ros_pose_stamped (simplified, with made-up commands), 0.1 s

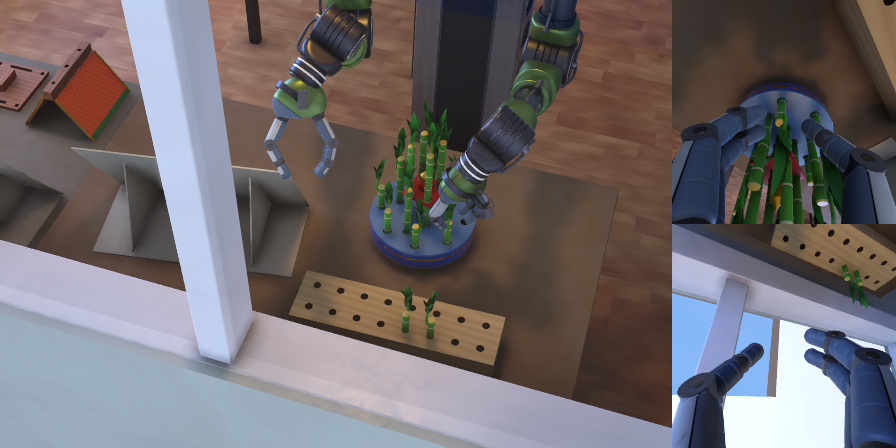R 657 -70 376, 59 28 -75, -52 85 -9, 41, tips 0 -29 146, 12 28 147, -12 28 147. L 483 158 161, -11 -10 -99, 76 -65 -2, 35, tips 0 27 146, 12 -26 147, -12 -25 147. Base. Camera 1700 464 1602, -59 -27 -76, -39 92 -2
right_pose: {position: {x: 0.6572, y: -0.0701, z: 0.3764}, orientation: {x: -0.270, y: 0.897, z: 0.052, w: 0.346}}
right_gripper: {position: 0.0406}
right_thumb: {thumb_x: 0.0000, thumb_y: -0.0295, thumb_z: 0.1456}
right_index: {index_x: 0.0115, index_y: 0.0285, index_z: 0.1465}
right_middle: {middle_x: -0.0115, middle_y: 0.0280, middle_z: 0.1469}
left_pose: {position: {x: 0.4832, y: 0.1578, z: 0.1606}, orientation: {x: 0.906, y: 0.418, z: -0.070, w: 0.021}}
left_gripper: {position: 0.0348}
left_thumb: {thumb_x: 0.0000, thumb_y: 0.0265, thumb_z: 0.1457}
left_index: {index_x: 0.0115, index_y: -0.0255, index_z: 0.1468}
left_middle: {middle_x: -0.0115, middle_y: -0.0253, middle_z: 0.1469}
base: {forward: 0.0000, left: 0.0000, turn_left: 0.000}

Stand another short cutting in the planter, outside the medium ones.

right_pose: {position: {x: 0.6570, y: -0.0701, z: 0.3765}, orientation: {x: -0.270, y: 0.897, z: 0.052, w: 0.346}}
right_gripper: {position: 0.0413}
right_thumb: {thumb_x: 0.0000, thumb_y: -0.0300, thumb_z: 0.1455}
right_index: {index_x: 0.0115, index_y: 0.0290, index_z: 0.1465}
right_middle: {middle_x: -0.0115, middle_y: 0.0281, middle_z: 0.1469}
left_pose: {position: {x: 0.4920, y: 0.1646, z: 0.1828}, orientation: {x: 0.921, y: 0.387, z: -0.048, w: 0.004}}
left_gripper: {position: 0.0411}
left_thumb: {thumb_x: 0.0000, thumb_y: 0.0298, thumb_z: 0.1456}
left_index: {index_x: 0.0115, index_y: -0.0287, index_z: 0.1468}
left_middle: {middle_x: -0.0115, middle_y: -0.0285, middle_z: 0.1468}
base: {forward: 0.0001, left: 0.0000, turn_left: 0.000}
